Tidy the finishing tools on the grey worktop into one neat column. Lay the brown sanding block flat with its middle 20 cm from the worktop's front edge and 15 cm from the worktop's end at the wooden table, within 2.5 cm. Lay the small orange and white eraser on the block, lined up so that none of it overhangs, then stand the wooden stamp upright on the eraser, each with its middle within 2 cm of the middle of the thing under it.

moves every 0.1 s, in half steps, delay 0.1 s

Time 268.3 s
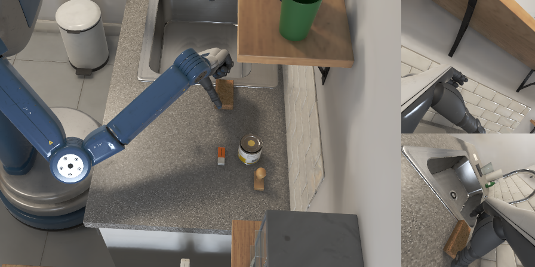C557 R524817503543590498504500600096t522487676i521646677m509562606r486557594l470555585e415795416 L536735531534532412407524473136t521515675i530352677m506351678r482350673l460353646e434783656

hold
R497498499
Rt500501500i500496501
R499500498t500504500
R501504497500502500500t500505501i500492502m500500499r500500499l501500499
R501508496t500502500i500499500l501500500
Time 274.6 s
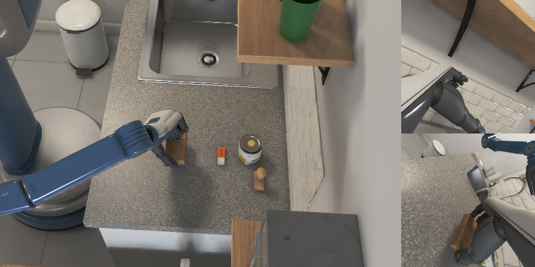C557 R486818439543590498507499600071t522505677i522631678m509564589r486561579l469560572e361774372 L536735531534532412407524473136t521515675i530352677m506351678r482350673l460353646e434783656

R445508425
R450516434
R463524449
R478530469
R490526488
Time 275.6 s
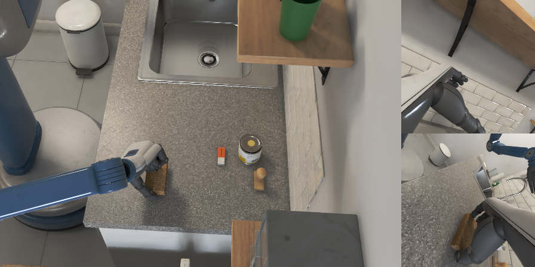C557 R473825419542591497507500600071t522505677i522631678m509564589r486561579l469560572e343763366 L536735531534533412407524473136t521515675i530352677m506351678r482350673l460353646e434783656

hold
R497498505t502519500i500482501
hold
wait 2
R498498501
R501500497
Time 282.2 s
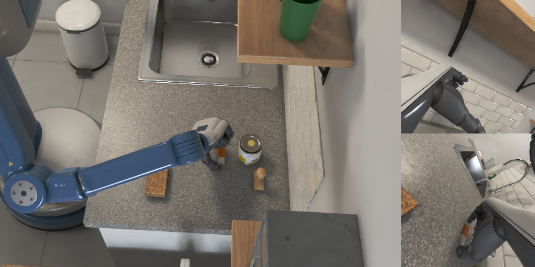C557 R522826440543590497506500600051t522517677i522616678m509562606r486557594l469556585e393788392 L536735531534532412407524473136t521515675i530352677m506351678r482350673l460353646e434783655

R498510501
R498510501
R498496501
R499496503
hold
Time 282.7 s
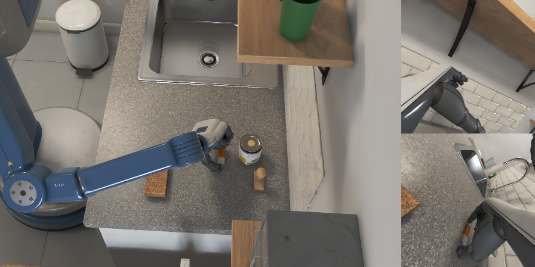C557 R522827440543590497507500600051t521517677i521616678m509562606r486557594l469556585e393788392 L535735531534532412407524473136t521515675i530352677m506351678r482350673l460353646e434783655

hold
hold
hold
Rt500504500i500497500
R498498501t500506500i500495500
hold
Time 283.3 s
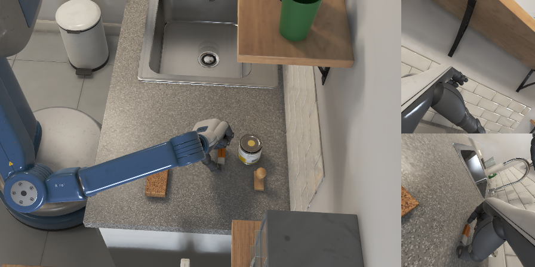C557 R522827440542591497507500600050t521517677i522616678m509562606r486557594l469556585e393788392 L536735531534532412407524473136t521515675i530352677m506351678r482350673l460353646e434783655

Rt500504500i500495500
Rt500504500i500495500
Ri500495500
Rt500504500i500494500
Rt500504500i500494500
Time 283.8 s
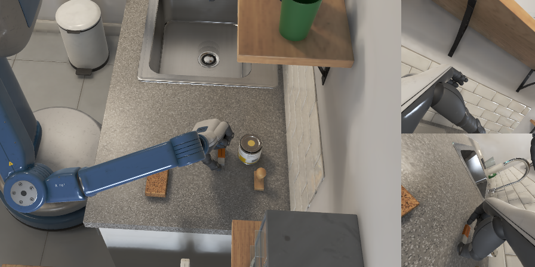C557 R522827440542591497507500600040t521524677i521609678m509562606r486557594l469556585e393788392 L536735531534532412407524473136t521515675i530352677m506351678r482350673l460353646e434783655

Rt500504500i500494500
Rt500501500i500497500
Rt501505499i501494499m500500498r500500498l501500498
Rt501509498i501490498m500499495r500500496l501501496
R496494501t501510498i501489498r500500496
R496484501t500511499m500500495r500500496l501501496
R492470500m500500495r500500496l501501497
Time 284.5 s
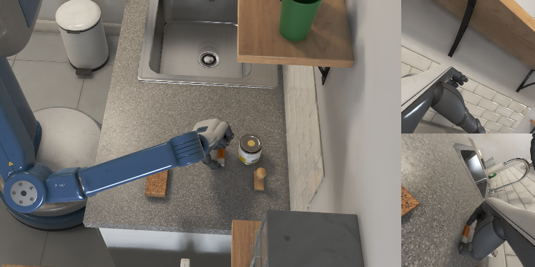C557 R522827440542591497507500600035t521527676i521605678m509561601r486557591l470556581e393788392 L536735531534533412407524473136t521515675i530352677m506351678r482350673l460353646e434783655

R482456495r500500496l501501497
R462452485i501490499m500500496r500501496l500501497
R437456473m500500496r500501496l500500497
R417468467m500500496r499501496l500501497
R408478461m500500496r499501496l500501497
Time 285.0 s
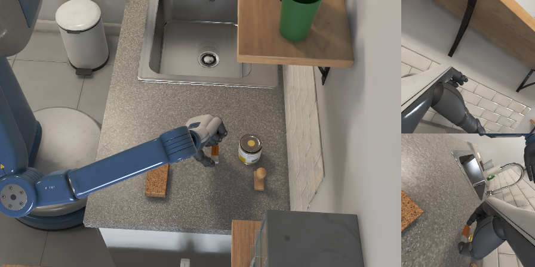C557 R514818437543590497507500600035t521527677i521605678m509561595r486558585l470558576e387785386 L536735531534532412407524473136t521515675i530352677m506351678r482350673l460353646e434783656

R408486460
R408488461m500502498r500502497l500501498
R409490463501500502500
R416492465m500502498
R420496466
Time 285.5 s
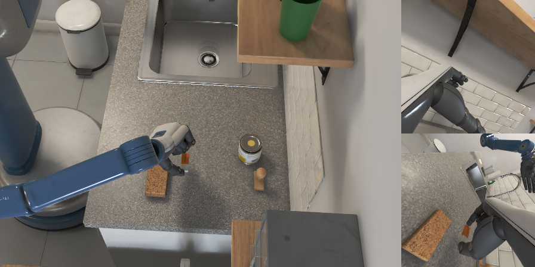C557 R491813426544590497507500600036t521527677i521605678m509563590r486560580l469559573e362776373 L536735531534532412407524473136t521515675i530352677m506351678r482350673l460353646e434783656

R425504469
R433512473
R457522484
R481526493
R496518499
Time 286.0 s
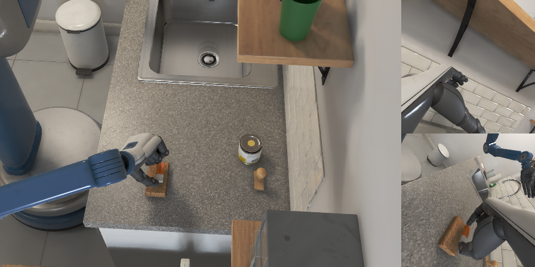C557 R474815419544590497507499600036t521527677i521605678m509564589r486560580l469559572e343770369 L535735531534532412407524473136t521515675i530352677m506351678r482350673l460353646e434783656

hold
hold
hold
hold
hold
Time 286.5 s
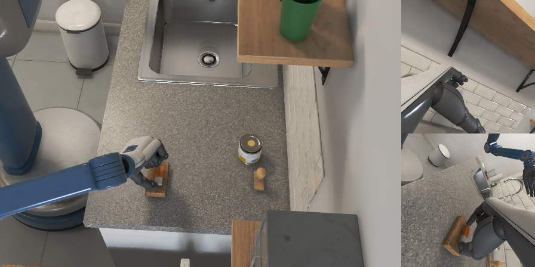C557 R473818418543590497507500600036t521527677i521605678m509564589r486560580l469559572e343771369 L536735531534533412407524473136t521515675i530352677m506351678r482350673l460353646e434783655

R497500503
R497504503500502500500
R495508504
R495508504
R497508503
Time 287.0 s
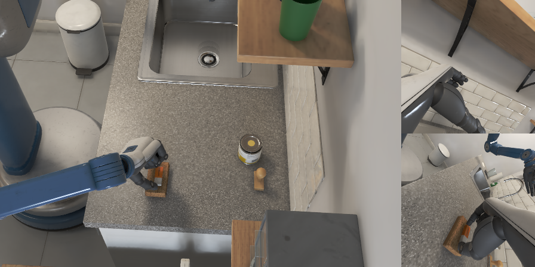C557 R473819418542591497508500600036t521527677i521605678m509564589r486560580l469559572e342771370 L536735531534533412407524473136t521515675i530352677m506351678r482350673l460353646e434783655

R499496503
hold
R499498503
hold
hold
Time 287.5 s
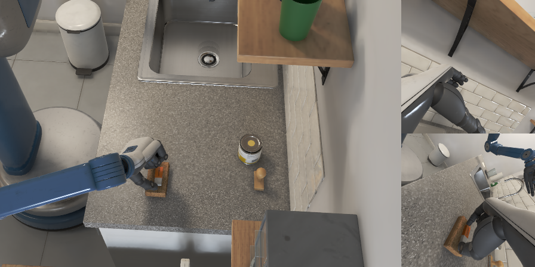C557 R473820419542591497508500600036t521527677i521605678m509564589r486560580l469559572e342771370 L536735531534533412407524473136t521515675i530352677m506351678r482350673l460353646e434783655

hold
R496496501t501509499r499501499
Rt501504499i501496499r500501500
R498494501t500499500i500501500r500499500
R499494503r500499500
R499494503i500501500
R497492503t500499500i500501500
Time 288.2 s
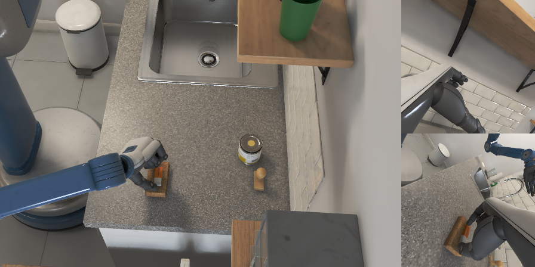C557 R473819418542591497508500600038t521526677i521607678m509564589r486560580l469560572e342771370 L536735531534533412407524473136t521515675i530352677m506351678r482350673l460353646e434783655

R497476503t500498500i500502500
R497462503t500495500i500505500m500499504r500499502l500499502
R499452503t500493500i500507500m500498509r500496504l500500504
R496454501m500497511r500498508l500498505
R498468501m500499510l501497508
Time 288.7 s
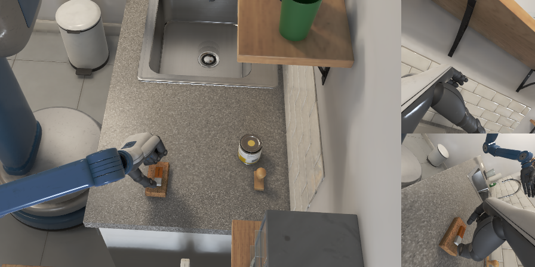C557 R473813419542590497508500600044t521521677i521611678m509562593r486558582l469559574e343769368 L536735531534532412407524473136t521515675i530352677m506351678r482350673l460353646e434783655

Rm500501507r500500505
Rm500501505r500500503l500500504
Rr500500503l501500503
Rr500500503
Rt500497501i500505501
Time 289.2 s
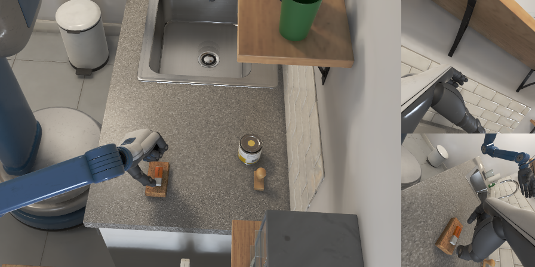C557 R473809418542591497508500600049t521518677i521614678m509562605r486557590l469557582e344767367 L536735531534533412407524473136t521515675i530352677m506351678r482350673l460353646e434783655

Rt501487501i500516501r500501502
Rt500475500i500525500r500501502
Rt501474499i501524498
Rt500479497i500518497r500500501
Ri500510498
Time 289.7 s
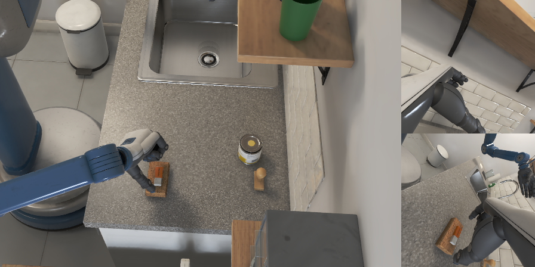C557 R473809419542591497508500600084t521495677i521639679m509561605r486557593l470556584e344767367 L536735531534533412407524473136t521515675i530352677m506351678r482350673l460353646e434783655

Rt500495499
hold
hold
R515490502t500510501i500497501
R537484503t500513501i500493501
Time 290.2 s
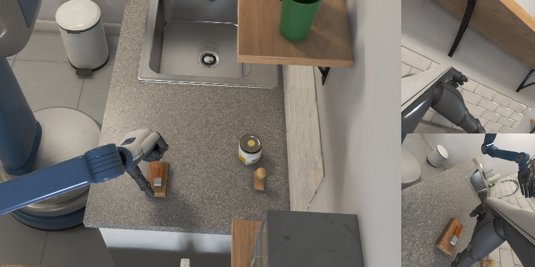C557 R473809419542591497508500600099t521484675i521647677m509561605r486557594l470556584e344767367 L536735531534533412407524473136t521515675i530352677m506351678r482350673l460353646e434783655

R558486503498506501500t500515501i500490501e565486492
R570492501499510498500t500512500i500490500e571520512
R584492501499516498500t500511500i500492499e577554533
R596494506501526496500t500511500i500493499e584560541
R600492507499534496500t500511500i500492500e583544537
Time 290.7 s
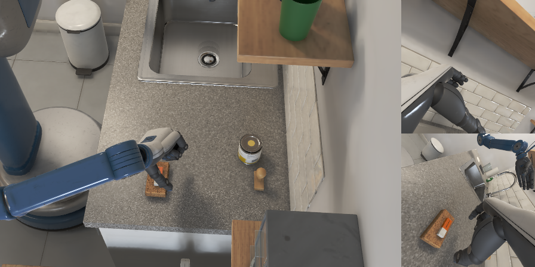C557 R489808418541591494515500599072t522504676i521633678m509561605r486557594l470556584e359771369 L536735531534533412407524473136t521515675i530352677m506351678r482350673l460353646e434783655

R597494508499538496500t500511500i500490500
R594492506498538494500t500510499i500489500
R590494508498538492500t500510494i500489500
R590494506498538492500t500510487i500489495
R590496506498538494500t500508486i500489489
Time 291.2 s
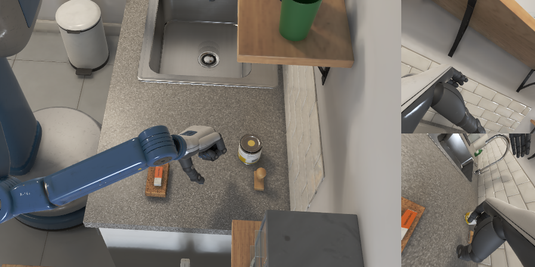C557 R515807419537591480546501589048t522521675i521618678m509561605r486557594l470556584e380779379 L536735531534533412407524473136t521515675i530352677m506351678r482350673l460353646e434783655

R596496506498538494500t500503491i501490483
R600496507498538492500t501503491i500496490e590526566
R602500504496534493500t501503492i501497491e588520569
R597506501496526495500t501505496i501496495e583510566
R577514497496516495500t502501498i501497495
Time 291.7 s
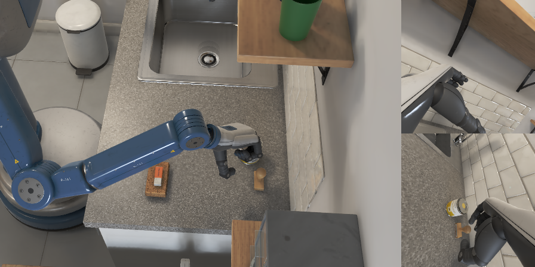C557 R541808419529590468573501569031t523530657i522604662m509561605r486557594l470556584e402784393 L536735531534533412407524473136t521515675i530352677m506351678r482350673l460353646e434783655

R546522494t502500499
R519520492498502494500t501499500
R503510495t499500499
hold
hold
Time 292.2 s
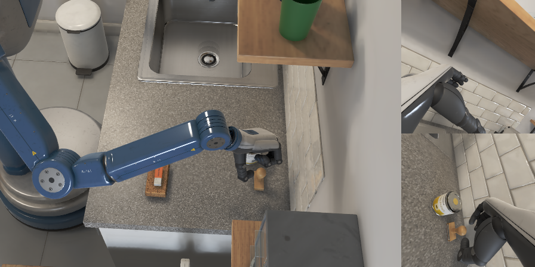C557 R553812417528589465578501563029t524532655i523601657m509561605r486557594l470556584e411784400 L536735531534532412407524473136t521515675i530352677m506351678r482350673l460353646e433783656

R499498503
hold
R499500503t500501501i500499500
R501512502500496500500
R505526503500494500500t500501500
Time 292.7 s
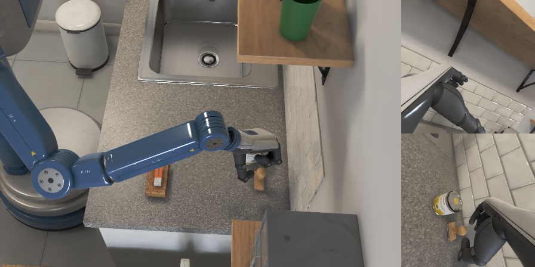C557 R553813417529589464578500563028t524532654i523601657m509561605r486557594l470556584e410785400 L536735531534533412407524473136t521515675i530352677m506351678r482350673l460353646e433783655

R503534501500494500500
R501530502
R498518501499498498500
R497502503499498498500
hold
